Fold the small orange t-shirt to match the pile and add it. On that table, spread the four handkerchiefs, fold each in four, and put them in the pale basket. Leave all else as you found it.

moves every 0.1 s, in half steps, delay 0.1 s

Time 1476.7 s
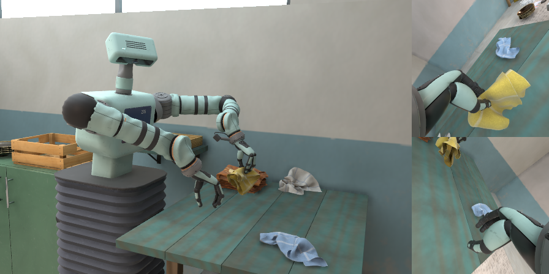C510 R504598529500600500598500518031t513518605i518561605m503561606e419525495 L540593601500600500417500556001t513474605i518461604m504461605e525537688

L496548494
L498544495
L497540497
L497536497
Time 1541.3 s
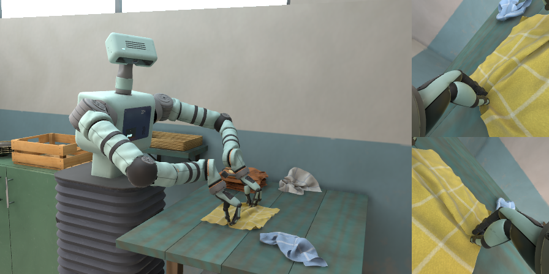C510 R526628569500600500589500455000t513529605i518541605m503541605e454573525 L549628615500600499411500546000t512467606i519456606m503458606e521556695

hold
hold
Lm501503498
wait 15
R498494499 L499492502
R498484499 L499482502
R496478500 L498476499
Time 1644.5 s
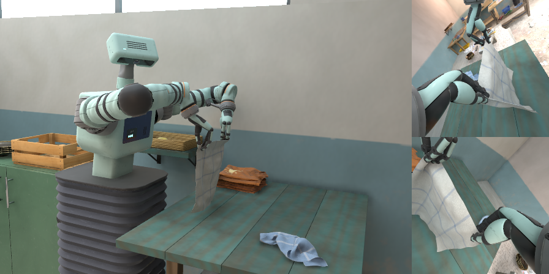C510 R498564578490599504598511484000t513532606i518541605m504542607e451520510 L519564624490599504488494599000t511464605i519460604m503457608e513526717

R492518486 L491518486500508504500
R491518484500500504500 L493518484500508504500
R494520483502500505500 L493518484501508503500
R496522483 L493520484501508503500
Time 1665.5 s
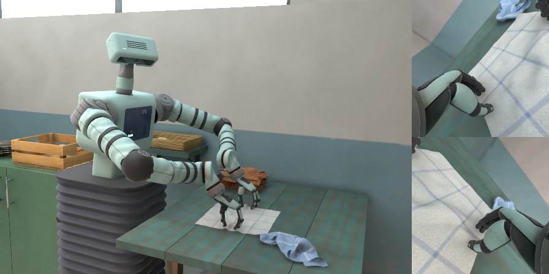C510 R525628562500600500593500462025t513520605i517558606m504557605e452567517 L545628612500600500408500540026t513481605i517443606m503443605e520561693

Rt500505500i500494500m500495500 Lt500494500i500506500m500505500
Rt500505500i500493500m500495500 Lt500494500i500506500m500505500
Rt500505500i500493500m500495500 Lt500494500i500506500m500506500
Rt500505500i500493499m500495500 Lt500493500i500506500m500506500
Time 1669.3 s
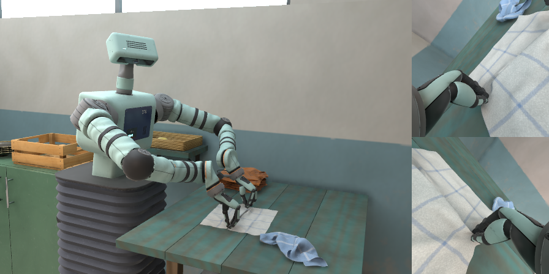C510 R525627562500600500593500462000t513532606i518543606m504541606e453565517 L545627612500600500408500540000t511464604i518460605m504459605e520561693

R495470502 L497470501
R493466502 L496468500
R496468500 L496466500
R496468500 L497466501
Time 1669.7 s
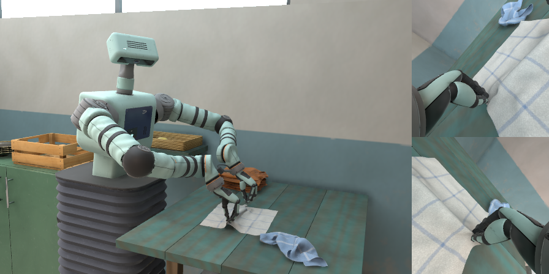C510 R524621562500600500593500462000t513532606i518543606m504541606e453562515 L544621612500600500408500540000t511464604i518460605m504459605e521557694

R495466502 L499468502t502494498i499503499m500501499e506476500
R495464502 L497466501
R495464502500502500500 L497464501t502497499i499501499m500500499
R495464502 L496462500i500502499
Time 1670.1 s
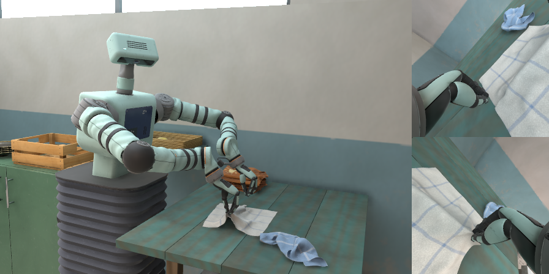C510 R523614562500600500592500462000t513532606i518543606m504541606e453559514 L545614612500600500408500540000t511465604i518459605m504459605e522552695

R495464502 L495462502
R495462502500502500500 L497462501
R495460502 L497462501500502500500
R495460502 L497460501
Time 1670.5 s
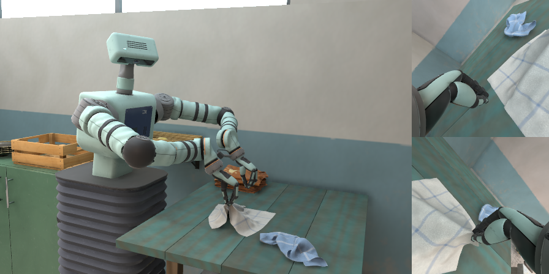C510 R523605563500600500592500461000t513532606i518543606m504541606e454554513 L544606613500600500409500540000t512465604i518458605m504458605e523548696

R493460502500502500500 L497460501t501497498
R493460502 L496460500
R493458502 L496458500t501497499m500502500
R493456502499502502500 L497456501
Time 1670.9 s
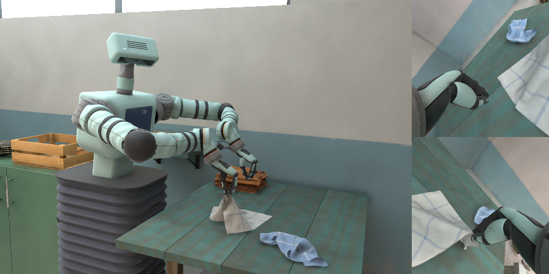C510 R522597563501600500592499460000t513532606i518543606m504541606e454549512 L544597613500600500409500541000t512465604i518458605m504458605e523543697

R494458504 L497456501
R495466502 L495466502m500501499
R496474500 L496474500500502500500
R497484501 L498484499
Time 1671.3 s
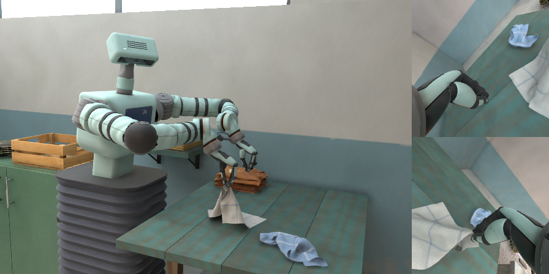C510 R521590563500600500591500459000t513532606i518543606m504541606e455544512 L543590613500600500409500541000t512465604i518458605m503459605e523538698

hold
Li500502500
hold
hold
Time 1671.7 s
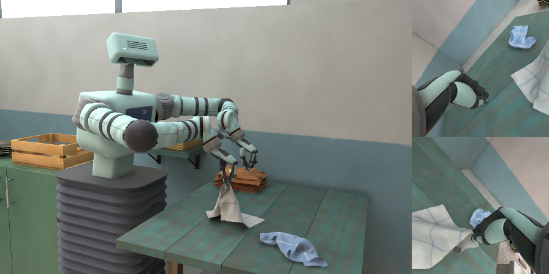C510 R521589563500600500591500459000t513532606i518543606m504541606e455544512 L544589613500600500409500541000t512465604i519458605m503459605e523538698

hold
hold
hold
hold
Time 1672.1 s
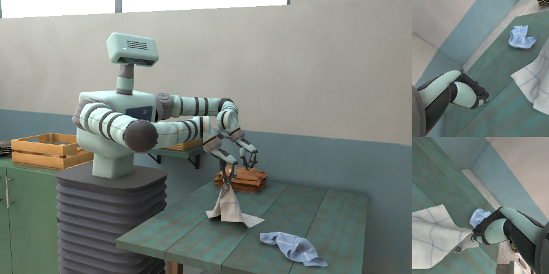C510 R521589563500600500591500459000t513532606i518543606m504541606e455544512 L544589613500600500409500541000t512465604i519458605m503459605e523538698

hold
L492506493
L487518484500502500500t500502500i500496501m500496501
L481530478t500516501i501484502m500484502
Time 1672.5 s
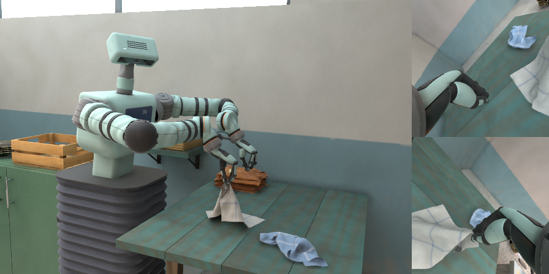C510 R521589563500600500591500459000t513532606i518543606m504541606e455544512 L542592611500600500409500542000t512465604i519458606m503458605e523540696

L477538472499504497500t500526500i501472501m500475500
L476540469t501524499i500476499m500481499
L476538469498504499500t501515499i499485498m500485499
L477538472500504500500
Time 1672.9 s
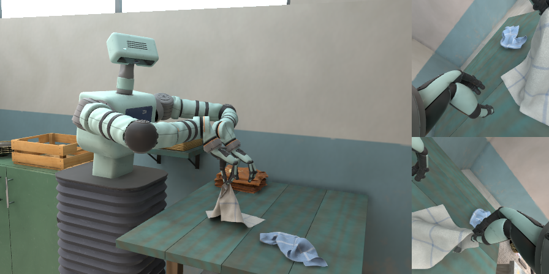C510 R521589563500600500591500459000t513532606i518543606m504541606e455544512 L538601605501600499410501544045t512490604i519431606m503434605e524547689

L480536475501504498500e501524470
L482534476t500500501i499500500
L482534476
L483532478
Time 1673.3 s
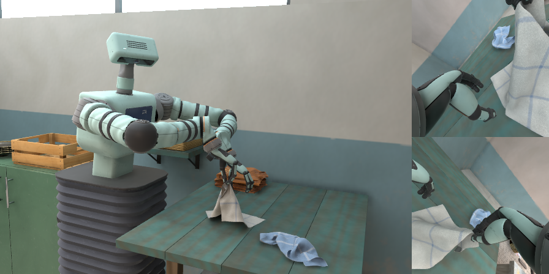C510 R521589563500600500591500459000t513532606i518543606m504541606e455544512 L534610599502600500411502546051t513492605i518429605m503430605e524553683

R497496501 L485530479
L489522485
L491514490
L493506495
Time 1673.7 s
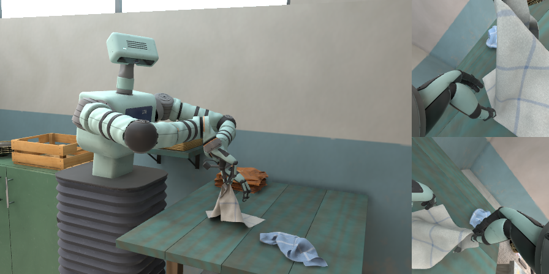C510 R521589563500600500591500459000t513532606i518543606m504541606e455544512 L532615595502600500411502546050t513492605i518429605m503430605e523557679

L496500499
hold
hold
L497510501
L497522501
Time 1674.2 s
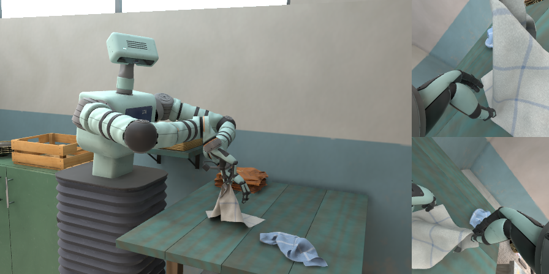C510 R521589563500600500591500459000t513532606i518543606m504541606e455544512 L531616595502600500411502546050t513492605i518429605m503430605e523558678

L498530499
L498534499
L497530501
L497526501
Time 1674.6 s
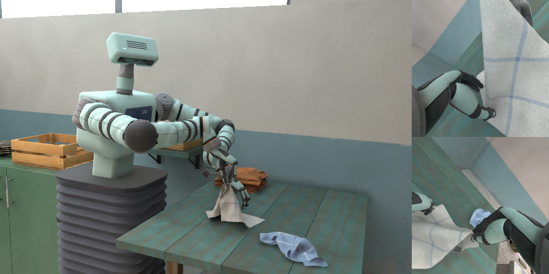C510 R521589563500600500591500459000t513532606i518543606m504541606e455544512 L531624594502600500411502546050t513492605i518429605m503430605e522563678

L497520501
L497514501
L497508501
hold
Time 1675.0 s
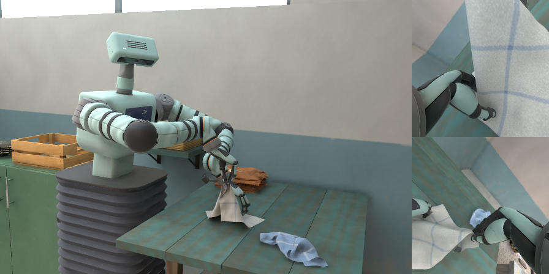C510 R521589563500600500591500459000t513532606i518543606m504541606e455544512 L531628595502600499411502546050t513492605i518429605m503430605e521565677

L499502502t500500499
hold
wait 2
Lt500496500i500502500m500503500
Lt500494501i500505500m500505500
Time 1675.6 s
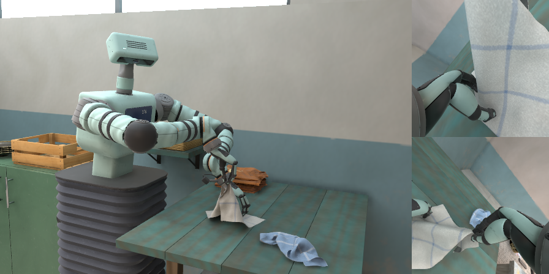C510 R521589563500600500591500459000t513532606i518543606m504541606e455544512 L531628595502600500411502546050t513492604i518430605m503430605e521565677

hold
Li500505500m500505500
Lt500495500i500505500m500505500
Li500505500m500505500
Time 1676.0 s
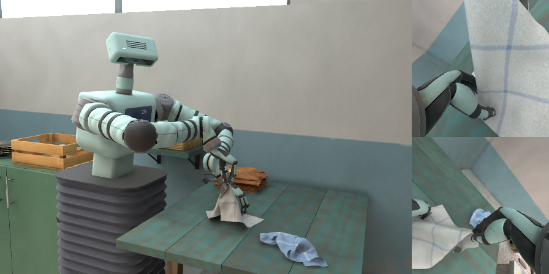C510 R521589563500600500591500459000t513532606i518543606m504541606e455544512 L531628595501600500411501546041t513490605i518436606m503437605e521565677

Li500506500m500505500
Lt500495500i500506500m500505500
Lt500495500i500506500m500505500
Lt500494500i500506500m500505500
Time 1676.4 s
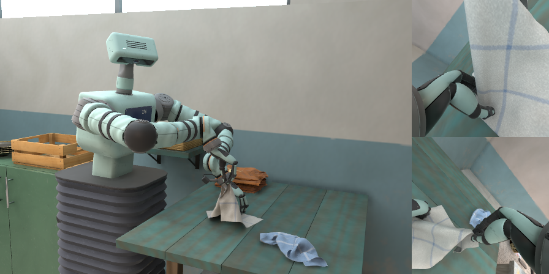C510 R521589563500600500591500459000t513532606i518543606m504541606e455544512 L531628595501600500411501546033t512488605i518443606m503443605e521565677

Lt500494500i500506500m500505500
Lt500494500i500506500m500505500
Lt501493500i500506500m500505500
Lt501492500i500506500m500505500
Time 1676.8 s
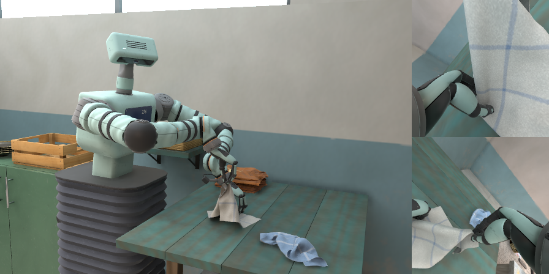C510 R521589563500600500591500459000t513532606i518543606m504541606e455544512 L531628595501600500411501546022t512484605i518450606m503449605e521565677

Lt501492500i500507500m500505500
Lt500492499i500507499m500505500
Lt500492499i500508498m500506500
Lt500492499m500506499
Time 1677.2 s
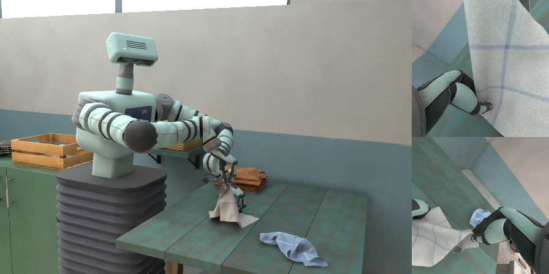C510 R521589563500600500591500459000t513532606i518543606m504541606e455544512 L531628595501600500411502546008t512477605i518459605m503455606e521565677

Lm500506500
Lt500495500m500505500
Lt500495500
Lt500494500
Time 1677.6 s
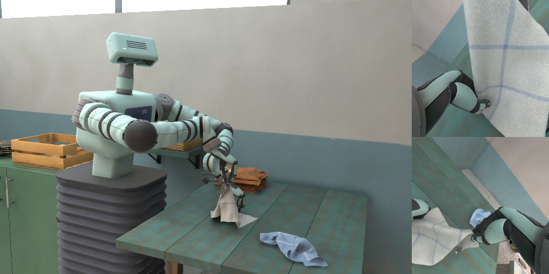C510 R521589563500600500591500459000t513532606i518543606m504541606e455544512 L531628595502600499411502546000t512473605i518461605m503462606e521565677

Lt501495499i500503499
Lt501491497i499506497m500503498
Lt501489497i499507497
Lt501489497
hold
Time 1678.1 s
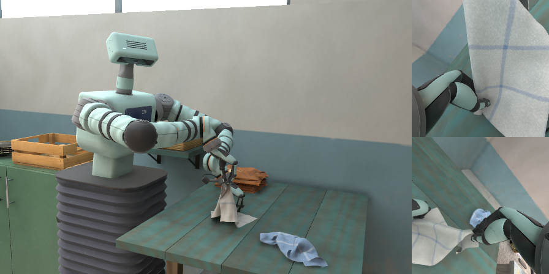C510 R521589563500600500591500459000t513532606i518543606m504541606e455544512 L531628595502600499411502546000t512471605i518461604m503462605e521565677

hold
hold
hold
hold
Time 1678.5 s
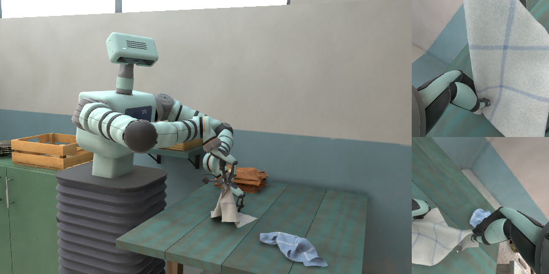C510 R521589563500600500591500459000t513532606i518543606m504541606e455544512 L531628595502600499411502546000t512471605i519461604m503462605e521565677

hold
hold
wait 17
L502490505e505488504
L505480510e507482509
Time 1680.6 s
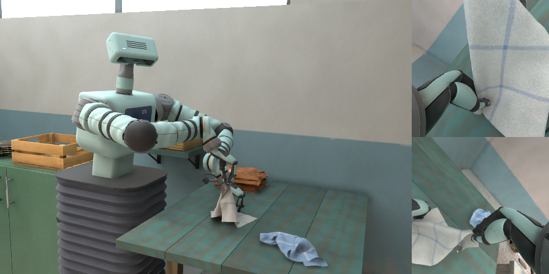C510 R521589563500600500591500459000t513532606i518543606m504541606e455544512 L532627595502600499411502546000t512471605i519461604m503462605e521564678

L506474513m501503499e506482513
L505470515e505482515
L503470514e506482513
L506472513
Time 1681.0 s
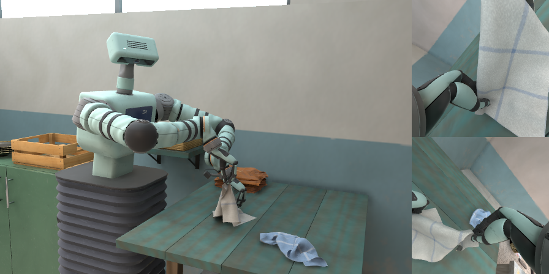C510 R521589563500600500591500459000t513532606i518543606m504541606e455544512 L533622598502600499411502546000t513471605i519461604m503462605e522560681

L506472511
L506474511
L502484507
hold
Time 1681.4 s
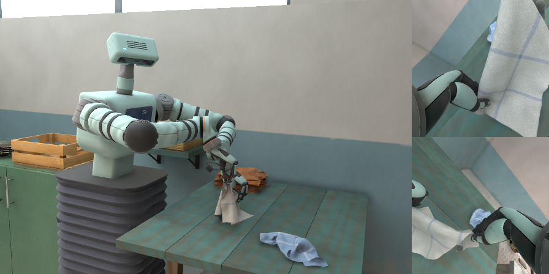C510 R521589563500600500591500459000t513532606i518543606m504541606e455544512 L535617600502600499411502546000t513471605i519461604m504462605e523557684

hold
hold
hold
hold
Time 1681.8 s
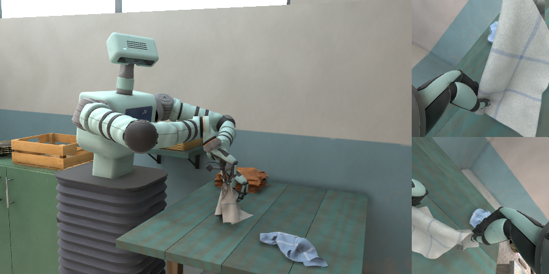C510 R521589563500600500591500459000t513532606i518543606m504541606e455544512 L535617600502600500411502546000t513471605i519461604m504462605e523557684

hold
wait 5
L502490505
L506482511
L509474516499498502500
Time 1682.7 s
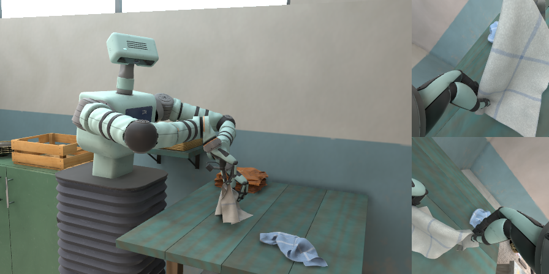C510 R521589563500600500591500459000t513532606i518543606m504541606e455544512 L535616601502600500411502546000t513471605i519461604m504462605e523556685

R495498502 L512468520
L512466520
R495496502 L510466519
L510466519502498501500
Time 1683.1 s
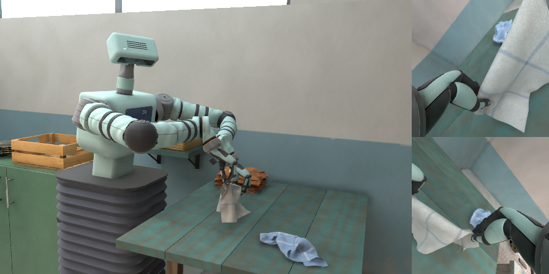C510 R520589564500600500591500459000t513532606i518543606m504541606e455544512 L538610605501600499411501545000t513471605i519461604m504462605e524551690

R496498500 L508468518
R496498500 L506466517
R495496502 L504466517499498502500
R493496502 L503466514
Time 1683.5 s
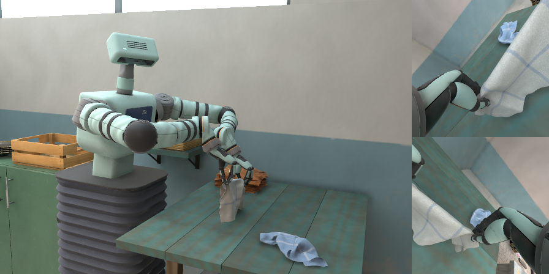C510 R520589564500600500591500459000t513532606i518543606m504541606e455544512 L540603609501600500410501544000t513471605i519461604m504462605e524546694

R493498502 L501466513500496500500
R495498502 L499466514
R495496502 L501468515502498501500
R493496502 L498474510502498501500
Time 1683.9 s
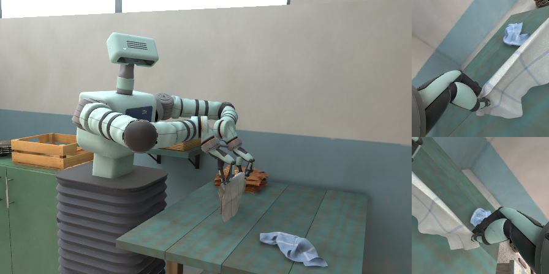C510 R519589564500600500591500459000t512533605i518543606m504541606e455544512 L541596612500600500409500542000t513471605i519461604m504462605e523541697

L498480506
L499488504
hold
hold
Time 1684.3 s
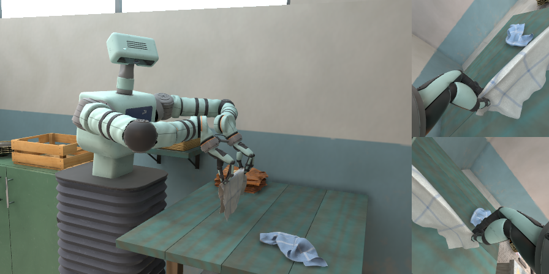C510 R519589564500600500591500459000t512533605i518543606m504541606e455544512 L541593613500600500409500541000t513471605i519461604m504462605e523540697

hold
hold
hold
hold
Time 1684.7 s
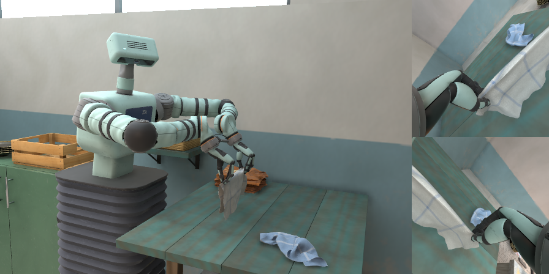C510 R519589564500600500591500459000t512533605i518543606m504541606e455544512 L541593613500600500409500541000t513471605i519461604m504462605e523540697

R518498492499502497500 L518496492499500497500e502498488
R542498480500502496500 L542496480
R564498469498500495500 L563498471498500495500
R576500465497498492500 L578500466497500492500
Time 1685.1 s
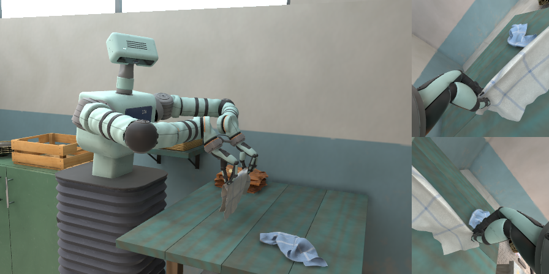C510 R525589561501600499591499459000t512533605i518543606m504541606e456545513 L547593610501600500409501541000t513471605i519461604m504462605e524540694

R574500464497500492500e517508517 L575500467497500492500
R566500468497500492500e517504517 L565500470495500492500
R555500474497500490500 L555500474495500492500
R545502479497500490500 L547502480495500490500
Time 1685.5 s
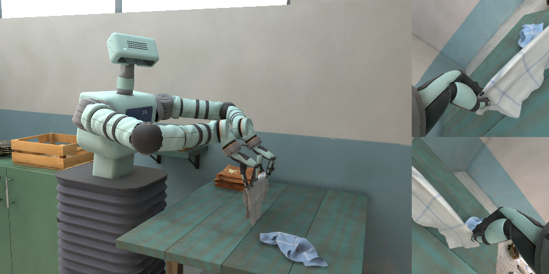C510 R542590554506600497591494459000t512533605i518543606m504541606e460547517 L564594603506600497409506541000t513471605i519461604m504462605e525544686

R533504483495500490500 L534504485495500490500
R521506489495500490500 L523504490497500492500
R508508495495500492500 L510506495497500492500
R501510498495500490500 L500510500495500490500
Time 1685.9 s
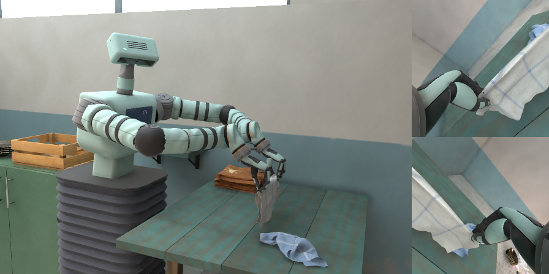C510 R549592551512599494590487459000t512533605i518543606m504541606e461549519 L571596599511599495410512541000t513471605i519461604m504462605e525546684

R492514503496500488500 L494514504494500487500
R484520507495500490500 L489516506494500487500
R482522508495500490500 L484520509495500490500
R480524507495500490500 L482520508495500490500e496514511
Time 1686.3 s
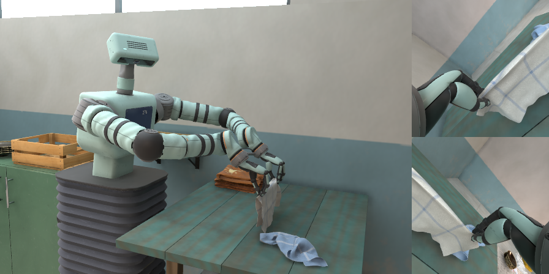C510 R547596552520598491589478460000t512532605i518543606m504541606e459553518 L570600600520598491411522540000t513471605i519461604m504462605e524551687

R478524507495500490500 L480518507495500492500e495516509
R476522508497500492500 L480518507497500492500
R474520511497500492500 L477520510497500492500
R472522513497500492500 L474520511497500492500
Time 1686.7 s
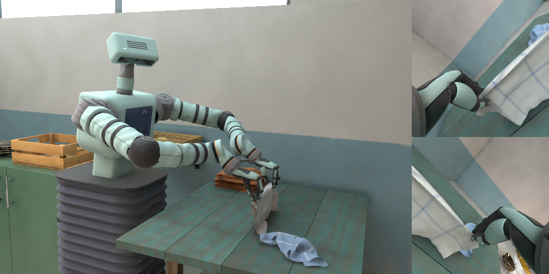C510 R543602553526596488587471461000t512532606i518543606m504541606e456558517 L566605602526596488413529539000t513471605i519461604m504462605e523555689

R472522513497500492500 L476518512497500492500
R472522511497500492500 L477518510497500492500
R472522511497500492500 L477520510497500492500
R472522511497500492500e490518498 L476520512497500492500
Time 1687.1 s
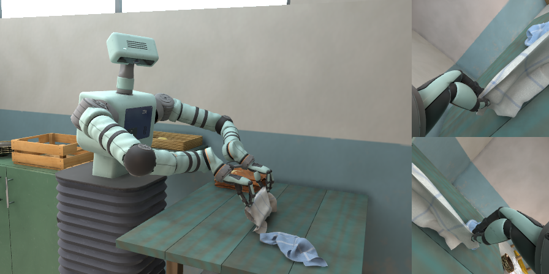C510 R537607556532594485585465461000t512532606i518543606m504541606e452564516 L561610604532594486415535538000t513471605i519461604m504462605e521561693

R472522511496500494500 L477518510496500494500
R474522511498500495500 L477518510498500495500
R474522511498500495500 L477520510498500495500
R474522511498500495500 L479520511498500495500e492516505
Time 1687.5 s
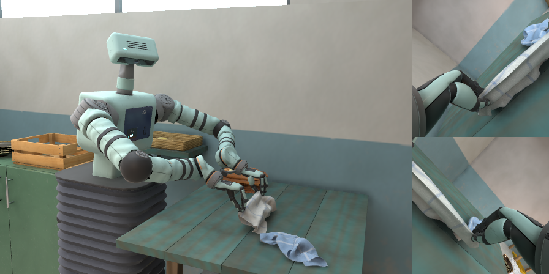C510 R532613558537591483583460462000t512532606i518543606m504541606e450569516 L556614606536592483416540538000t513471605i519461604m504462605e518566695

R475520510498500495500 L479518509498500493500e492514505
R475520510498500495500 L479518509498500493500e490518509
R477520510496500494500 L479518509498500495500e489520506
R479520509496500494500 L479516509498500495500e489520506
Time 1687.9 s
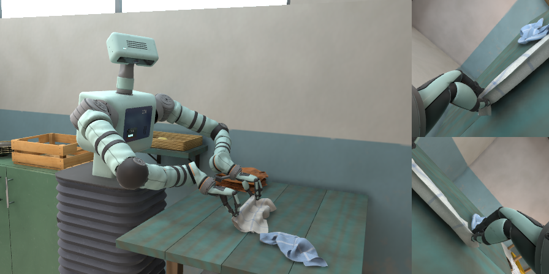C510 R527618561540590482582456463000t512532606i518543606m504541606e447574518 L552619608541590482418545537000t513471605i519461604m504462605e516570697

R480518507498500495500 L482514508498500495500e492516505
R480516507500500496500 L483514506498500495500
R482514508500500496500 L484512507498500495500
R483512506497500497500 L486510508
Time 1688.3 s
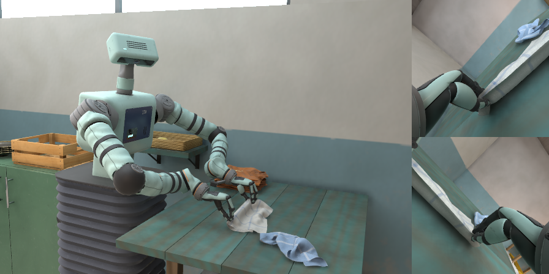C510 R523623563544588480580452464000t512532606i518543606m504541606e445579518 L548623609544588480420548536000t513471605i519461604m504462605e514574698

R486508503497500497500 L490506505499500497500
R490504503 L492504503
R495502502
L497498501
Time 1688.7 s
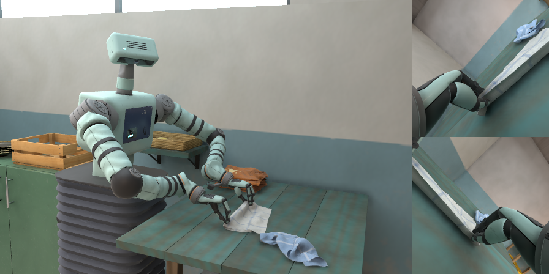C510 R521625563546587479579450464000t512532606i518543606m504541606e444580519 L547625610545587480421550536000t513471605i519461604m504462605e513575699

hold
R498496499
Li498506497
Rt501507497i499497499m499501499 Lt501494498i499501499m500498499
Rt501497499i500506500m499509500 Lt500501499i500491501m500487501
Rt500491499i500513500m500515500 Lt500507500i500485501m500484501
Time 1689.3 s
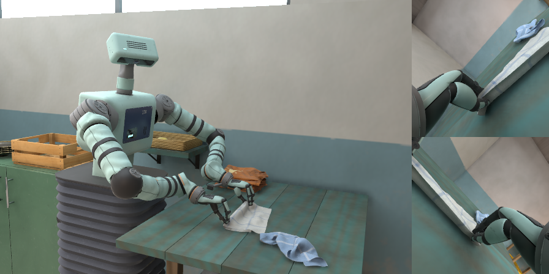C510 R521625563546587479579450464000t512532605i518543606m504542605e444580519 L547625610545587480421550536000t513470605i518459605m503461605e512575699

Rt500489499i500516500m500513500 Lt500509500i499484500m500486500
Rt500492500i500510500 Lt500506500i499490500m500491499
Ri500503500
Lm500498500
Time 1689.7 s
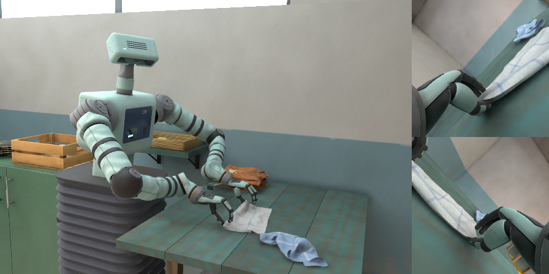C510 R521625563546587479579450464021t513523604i518557606m503556605e444580519 L547625610545587480421550536021t513478604i518444605m503444605e512575699

hold
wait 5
R493496502502498505500 L492496503501502503500
R488496504505498510500 L484496507503502508500
R484494507506498513500 L479494509508502514500
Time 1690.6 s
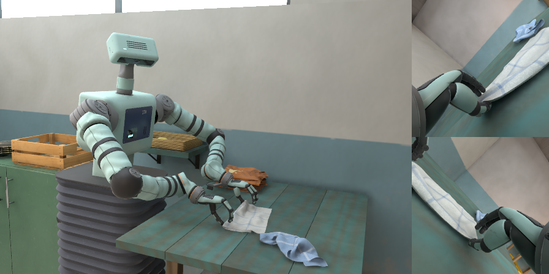C510 R520625564543588481581453464022t513522605i518557606m503557605e443580518 L546625611544588480420548537022t513478604i517444605m503443605e513574700

R482494508508498518500e505484491 L474492511510502519500
R483492506509498521500 L474492511509502521500
R483490504507498522500 L480492512511502521500
R486490503507496522500 L484490509512504520500e515468499
